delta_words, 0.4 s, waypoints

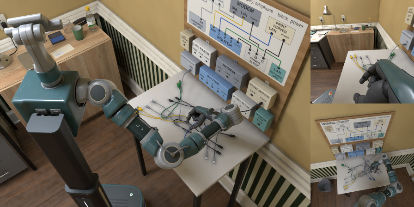R 81 1062 768, -62 77 -17, -32 -5 94, 13, tips 16 27 124, 15 66 126, 7 43 74, -10 40 66, -22 39 59. Base. Camera 1248, -6 76 65, 100 8 0

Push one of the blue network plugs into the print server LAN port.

R left 1 down 69 away 2 ccw 26 tipright 4 close 1t500500500i500500500m500500500r500500500l501500500 B500500500
